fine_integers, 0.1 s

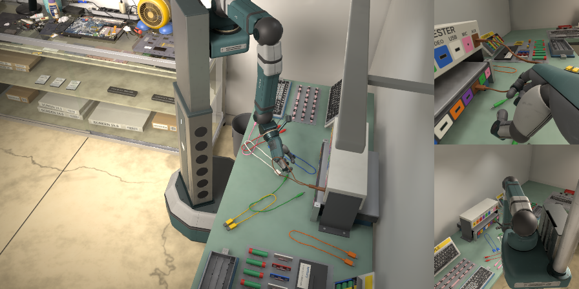R 148 -556 82, 56 -48 -67, -62 -79 4, 14, tips 17 27 106, 18 67 107, 6 44 75. Base. Camera -495 -1496 1255, 24 68 -69, 95 -33 0
14793,-55612,8188,24906,-8368,10790,1358,1749,2697,10649,1761,6735,10743,590,4376,7467,0,0,0

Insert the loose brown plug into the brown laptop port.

14225,-56717,5672,25823,-8384,9948,1493,1753,2595,10654,1759,6816,10739,585,4378,7458,0,0,0
